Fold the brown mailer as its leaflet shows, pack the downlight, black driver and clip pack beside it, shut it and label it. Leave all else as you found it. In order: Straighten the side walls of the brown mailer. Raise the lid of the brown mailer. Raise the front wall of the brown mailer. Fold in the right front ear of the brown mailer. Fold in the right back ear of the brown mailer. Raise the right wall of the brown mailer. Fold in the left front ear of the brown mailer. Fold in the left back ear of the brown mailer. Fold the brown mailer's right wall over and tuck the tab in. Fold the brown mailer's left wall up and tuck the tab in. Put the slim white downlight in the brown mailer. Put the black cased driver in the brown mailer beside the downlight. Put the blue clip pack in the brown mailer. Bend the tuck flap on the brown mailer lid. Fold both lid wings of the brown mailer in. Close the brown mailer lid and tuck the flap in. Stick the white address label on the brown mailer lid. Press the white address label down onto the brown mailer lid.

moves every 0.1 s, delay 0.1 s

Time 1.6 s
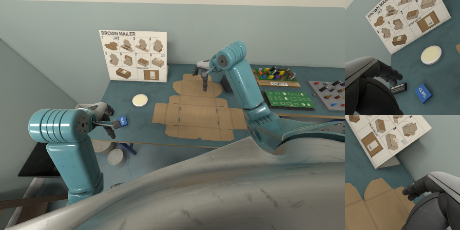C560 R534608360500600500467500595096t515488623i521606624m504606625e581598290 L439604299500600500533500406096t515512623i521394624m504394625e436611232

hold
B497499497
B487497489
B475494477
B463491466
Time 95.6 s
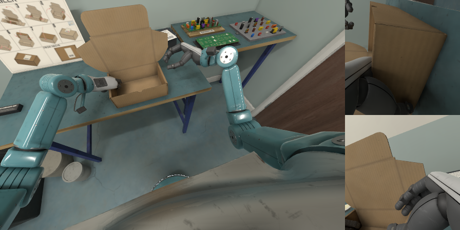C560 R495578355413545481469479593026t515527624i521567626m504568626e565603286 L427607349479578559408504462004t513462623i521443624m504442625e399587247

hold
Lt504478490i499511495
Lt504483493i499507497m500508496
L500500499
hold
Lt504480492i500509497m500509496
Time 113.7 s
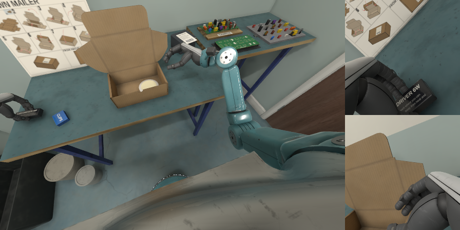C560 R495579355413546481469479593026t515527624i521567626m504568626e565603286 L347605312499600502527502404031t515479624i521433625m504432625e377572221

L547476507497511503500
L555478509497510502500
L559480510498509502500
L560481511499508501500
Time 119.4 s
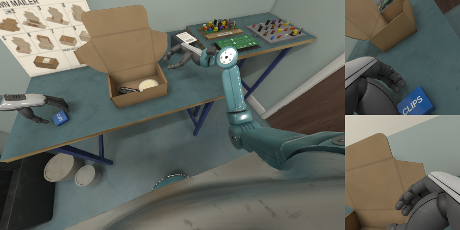C560 R495579355413546481469479593026t515527624i521567626m504568626e565603286 L379605308502600501428502431061t515491625i521415626m504415625e378573227

L501508500t500496500i500504500m500505500
Lt500496500i500504500m500505500
L500500500t500496500i500504500m500505500
Lt500496500i500505500m500505500
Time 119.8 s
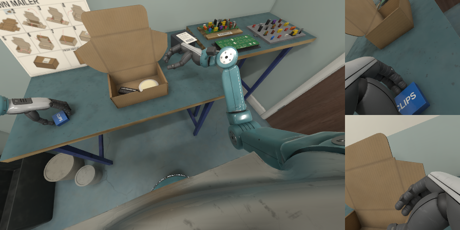C560 R495578355413546481469479593026t515527624i521567626m504568626e565603286 L380609308502600501428502431052t515487625i521419626m504421625e379574226

Lt500496500i500505500m500505500
Lt500496500i500506500m500505500
Lt500496500i500506500m500505500
Lt500501500i500506500m499500500
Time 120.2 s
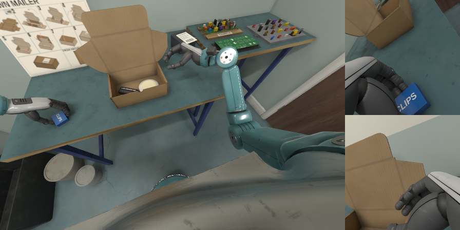C560 R495578355413546481469479593026t515527624i521567626m504568626e565603286 L380609308502600501428502431043t515484625i521424626m504426626e379574226

Lt500498499i500502499m500501499
Lt500493499i500503499m500502499
Lt501488498i500505499m500504499
L500498500t501489499
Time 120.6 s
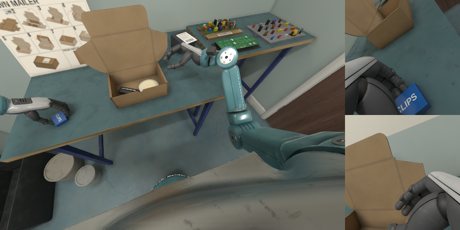C560 R495579355413546481469479593026t515527624i521567626m504568626e565603286 L380609308502600501428502431042t515484624i521427625m504427625e379574227

L500489501i500506499
L503479503499499500500
L513471510498498499500
L525468519497497498500
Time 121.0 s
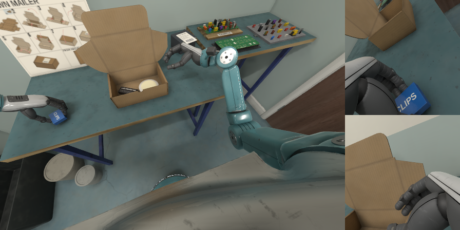C560 R495578355413546481469479593026t515527624i521567626m504568626e565603286 L380604308502600501428502430040t515483624i521427625m504427625e378572227

L538469526497497498500
L547472529497498498500
L553476529498498499500
L556479528499497499500
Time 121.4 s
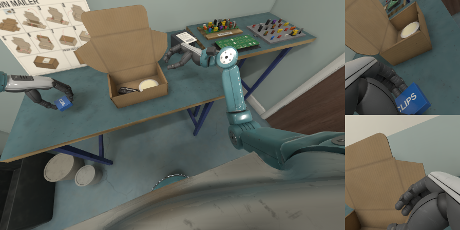C560 R495579355413546481469479593026t515527624i521567626m504568626e565603286 L395592318504600497431501428040t515483624i521427625m504427625e382570239

L557483527
L558486526500498500500
L559489526500498500500
L560492526500497500500
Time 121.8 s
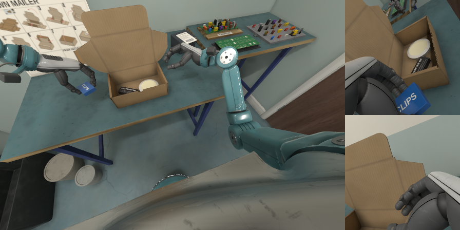C560 R495579355413546481469479593026t515527624i521567626m504568626e565603286 L419584329505600495433500425040t515483624i521427625m504427625e390568253

L560496526501497500500
L560499525502498501500
L560502526503497501500
L558506527503497501500
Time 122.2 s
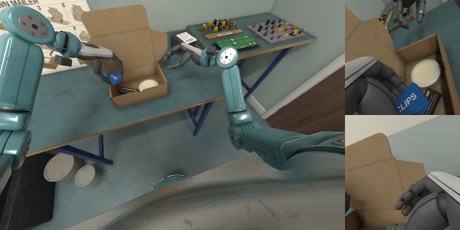C560 R495579355413546481469479593026t515527624i521567626m504568626e565603286 L444582340504600496436500423040t515483624i521427625m504427625e403567266

L553515526503496501500
L544525523504496502500
L526535514
L509539505e505515495
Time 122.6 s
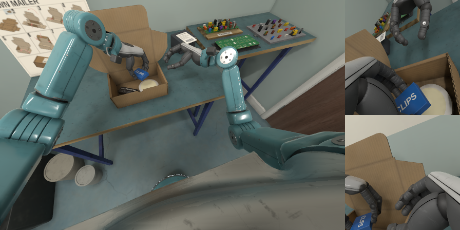C560 R495579355413546481469479593026t515527624i521567626m504568626e565603286 L466588351502600500440501420040t515483624i521427625m504427625e419567274

L499535501501499500500
L498526500
L499517499
L499512499
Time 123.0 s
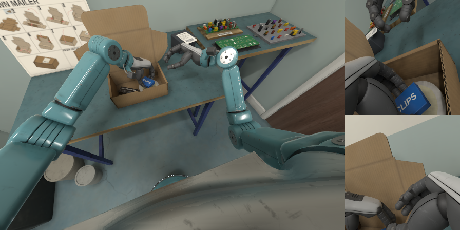C560 R495578355413546481469479593026t515527624i521567626m504568626e565603286 L469601353501600502441502419040t515483624i521427625m504427625e421572272

L499506500
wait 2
L500501500t500493499i500504499
Lt500498500i500501500m500501500
Lt500501500i500499500m500499500
L500500500t500501500i500499500m500498500
L500498500t500502500i500498500m500498500
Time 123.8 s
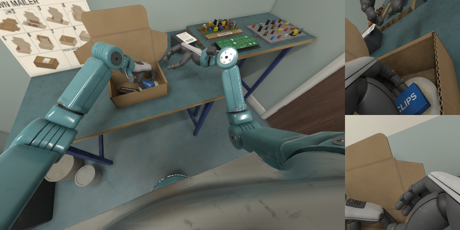C560 R495578355413546481469479593026t515527624i521567626m504568626e565603286 L469605353501600502441502419042t515484624i521427625m504427625e421574271

L500495500t500502500i500498500m500497500
L501485500t500505500i500493500m500494500
L501474499t500503500i500494500m500494500
L501465498t500501500
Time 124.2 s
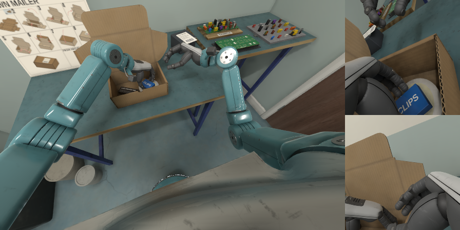C560 R495578355413546481469479593026t515527624i521567626m504568626e565603286 L469602352501600502442502419048t515486624i521423625m504423625e421573272

L500463497
L501474498
hold
L500500500
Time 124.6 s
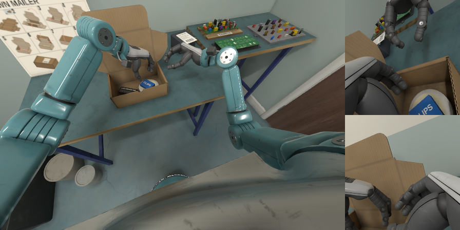C560 R495578355413546481469479593026t515527624i521567626m504568626e565603286 L469588352501600502442502419053t515488624i521419625m504419625e420567274

hold
hold
hold
R489505496500499500500t500497500i500503500m500503500 L496484495504492500500t500493500i500506500m500506500
R480511492500498500500 L492467490508483499500t500488500i500511500m500511500
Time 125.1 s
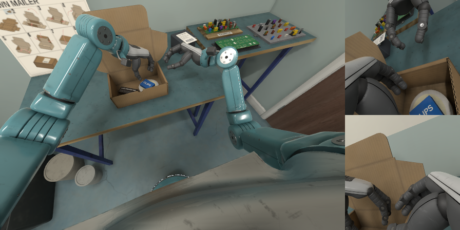C560 R495578355413546481469479593026t515527624i521567626m504568626e565603286 L469588351501600502441502419053t515488624i521419625m504419625e420567274

R482517492 L487453487511479499500t500492500i500509500m500509500
R492521496 L485448488511478499500t500495499i500502499m500501499
R498520499 L486443492510479499500t500500499i500502500m500502500e489477504
R499517500 L487442497508480498500t500497500i500503500m500504500e489463508
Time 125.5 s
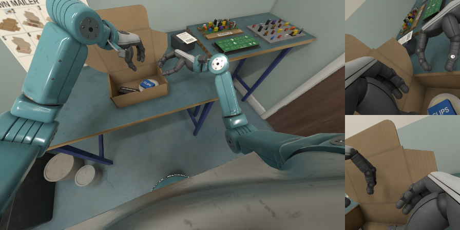C560 R489585353413546479467479592031t515524624i521570626m504570626e562605282 L464571347500599516466515407035t515478624i521429625m504428625e414565273

R500513500 L488443503507481498500e491452509
R500511500 L488444510507481498500e496448509
R501509500 L488447519507479498500t500498500i500503500e505450509
R500510500500500499500e507500499 L486454528507478498500i500501500e517458510
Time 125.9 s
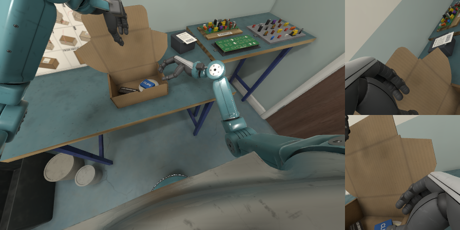C560 R488590353413545479467479592032t515524624i521570626m504570626e562606280 L459549348497597526490525404029t515476624i521431625m504432625e410547276

R500512501e510499500 L482470539507476498500e524471510
R500513500t497498500e509499500 L479486543507476499500i500499500e526481509
R500513500t496498500e506501499 L485497530505484500500
Rt494497500 L494500513
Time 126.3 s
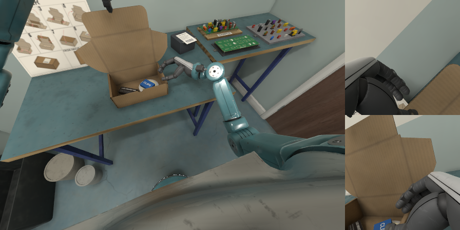C560 R488591353413545480467477592031t519525624i521570626m506571625e565606281 L451532364489594534527535411027t515475624i521432625m504432625e419534281

Rm498498500
Rt492496501
hold
Rt491495500m497497500
Rt490495500 L500502503
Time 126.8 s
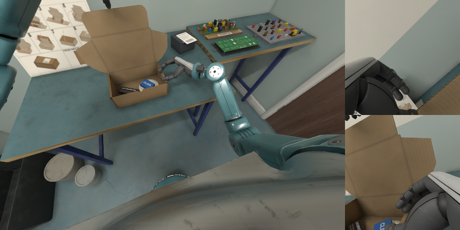C560 R488591353413545480467477592031t519525625i521570626m506572625e565606281 L450532367487593535532538413028t515475624i521432625m504432625e421533281

Rt490495500m497497500 L500503504
Rt489495500m497497500
Rm497497500
Rt489495500m497497500
Rt489494499
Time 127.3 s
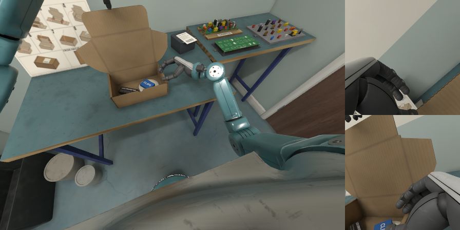C560 R488591353413545480467477592031t517524624i521570626m504571625e565606281 L450532367487593535532538413028t515475624i521432625m504432625e421533281

Rt488494499 L500504502t500496500i500504500m500504500
L500511501i500505500m500505500
L500518500t500496500i500505500m500505500
Rt488494500 L500522500t500496500i500505500m500505500
L500522501i500505500m500505500
